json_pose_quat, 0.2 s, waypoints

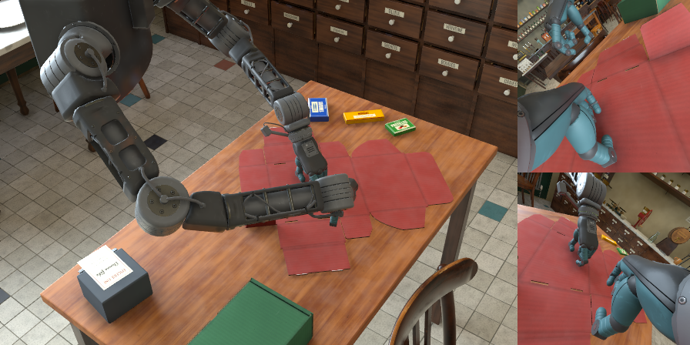R 570 -155 880, 2 15 -99, 15 98 15, 28, tips 16 18 107, 16 77 107, 6 44 74, -10 40 66. L 487 8 799, 2 0 -100, -63 77 -1, 28, tips 16 -17 107, 16 -77 108, 6 -44 74, -10 -40 66. Base. Camera 597 -1230 1914, -15 75 -65, 99 16 -5
{"right": {"position": [0.570, -0.155, 0.880], "rotation": [0.005, 0.075, 0.994, 0.077], "gripper": 0.028, "thumb": [0.016, 0.018, 0.107], "index": [0.016, 0.077, 0.107], "middle": [0.006, 0.044, 0.074], "ring": [-0.010, 0.040, 0.066]}, "left": {"position": [0.487, 0.008, 0.799], "rotation": [0.008, -0.337, 0.942, -0.004], "gripper": 0.028, "thumb": [0.016, -0.017, 0.107], "index": [0.016, -0.077, 0.108], "middle": [0.006, -0.044, 0.074], "ring": [-0.010, -0.040, 0.066]}, "base": [0.000, 0.000, 0.000]}

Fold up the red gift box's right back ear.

{"right": {"position": [0.610, -0.155, 0.852], "rotation": [0.008, 0.085, 0.994, 0.070], "ring": [-0.010, 0.041, 0.066]}, "left": {"position": [0.480, 0.011, 0.782], "rotation": [0.003, -0.339, 0.941, 0.001], "gripper": 0.035, "thumb": [0.019, -0.013, 0.107], "index": [0.015, -0.082, 0.111]}}
